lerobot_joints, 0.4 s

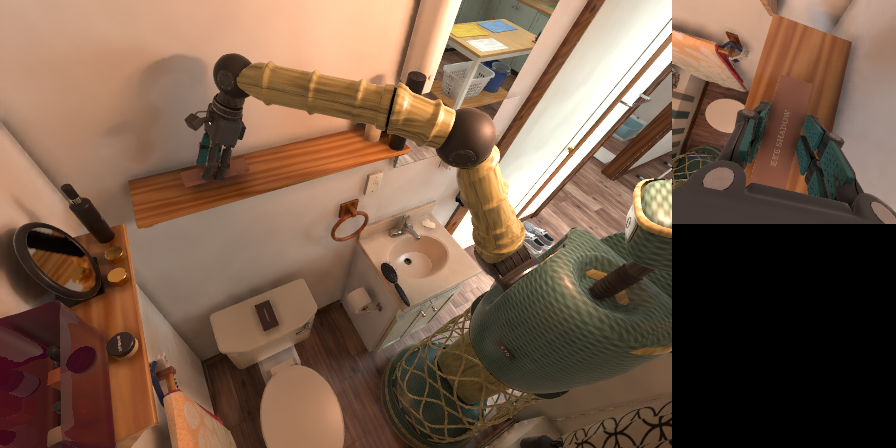R joints 150 12 -42 62 29 -71 -45, 802 -673 1170, 40 0 -92, 0 -100 0, 45. Torso joints 786. Camera 854 -24 1720, -36 -51 -78, -88 46 10
{"j1.pos": 149.6, "j2.pos": 11.6, "j3.pos": -42.2, "j4.pos": 61.7, "j5.pos": 28.5, "j6.pos": -70.9, "j7.pos": -45.4, "grip.pos": 40, "t1.pos": 785.5}

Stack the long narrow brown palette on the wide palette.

{"j1.pos": 152.5, "j2.pos": 3.9, "j3.pos": -41.0, "j4.pos": 70.7, "j5.pos": 30.7, "j6.pos": -68.0, "j7.pos": -43.5, "grip.pos": 32, "t1.pos": 785.7}
